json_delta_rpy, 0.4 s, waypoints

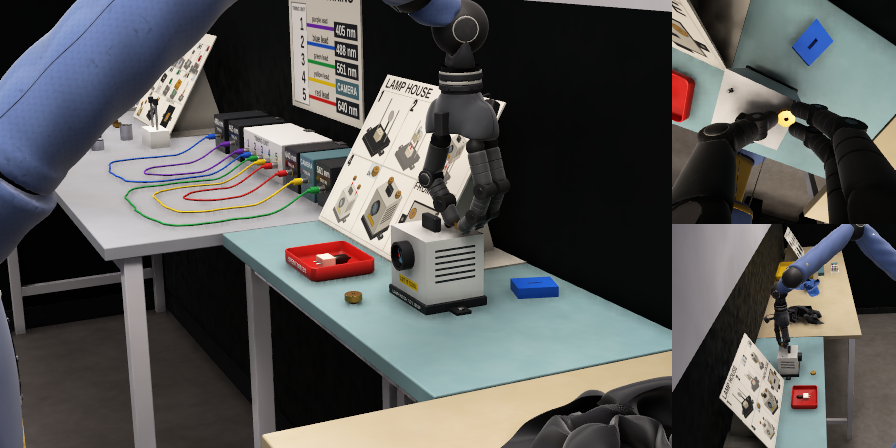R 799 13 133, 1 0 -100, 45 -89 0, 14, tips 0 -19 176, 15 17 177, -15 18 178. Base. Camera 170 -1401 525, 29 92 -25, 95 -31 -3

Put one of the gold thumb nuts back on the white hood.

{"arm": {"position": {"x": 0.9, "y": 0.0, "z": -1.7}, "rotation": {"roll": 0.1, "pitch": 0.1, "yaw": -20.8}, "grip": 0.01, "thumb": {"thumb_x": 0.0, "thumb_y": 5.5, "thumb_z": -1.8}, "index": {"index_x": 0.0, "index_y": -3.7, "index_z": -1.2}, "middle": {"middle_x": 0.0, "middle_y": -5.3, "middle_z": -1.7}}, "base": {"forward": 0.6, "left": 0.0, "turn_left": 0.0}}
